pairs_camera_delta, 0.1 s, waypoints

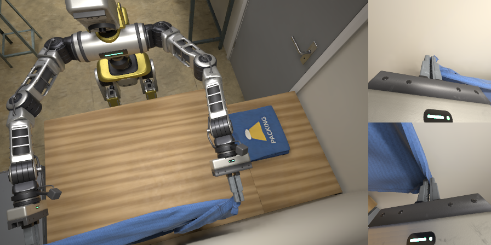R -402 341 633, 23 96 -14, 8 -16 -98, 4. L 158 217 685, 22 96 -14, -97 21 -11, 3. Base. Camera 1223, 3 -38 -93

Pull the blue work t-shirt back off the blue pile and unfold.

R: position x=-1 y=-1 z=-1 rotation rx=-0.1 ry=-0.1 rz=+0.0 grip=-4 | L: position x=+0 y=-1 z=+0 rotation rx=-0.1 ry=+0.0 rz=-0.1 grip=-1 | base forward=+1 left=+0 turn_left=+0.0
